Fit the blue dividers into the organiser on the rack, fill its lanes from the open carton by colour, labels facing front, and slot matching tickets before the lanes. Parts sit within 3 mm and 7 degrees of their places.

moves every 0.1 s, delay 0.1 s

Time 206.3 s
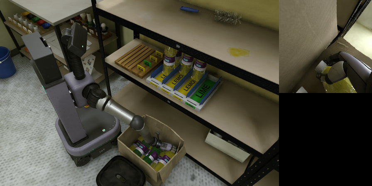C549 R563840410564577491567439458026t513521604i517560605m504558604r490563602e495752412

hold
R499497501501500499500
R497489504504499497500t502528489
R495480507507497493500
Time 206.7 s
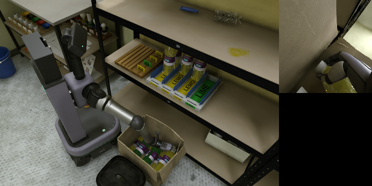C549 R563840411564576491567439458025t513520604i516560605m504557604r489563602e495752412

R495470509511496490500
R495464509513495488500
R496458508516496487500
R495455505518496486500
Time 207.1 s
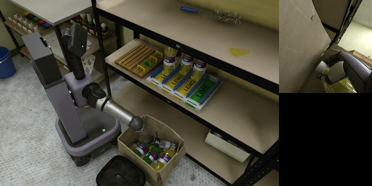C549 R561829414573569505562437453025t512520604i516559605m503556604r489562602e494746406

R494452503519498486500
R492450501520498486500
R488449499520500486500
R484448497520501486500
